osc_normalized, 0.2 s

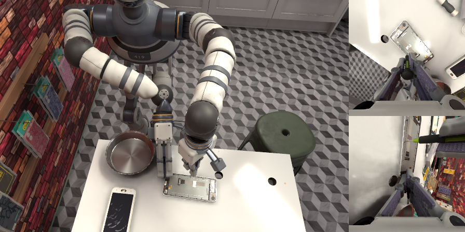R 579 156 23, 82 11 -55, 55 8 83, 0. L 583 237 88, 0 0 -100, 69 -72 0, 10. Camera 891 196 745, -59 -3 -81, -8 100 2

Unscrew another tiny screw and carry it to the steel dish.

[0.000, 0.000, 0.000, 0.000, 0.000, 0.000, 1.00, 0.008, -0.005, -0.001, 0.000, 0.001, -0.658, 1.00]
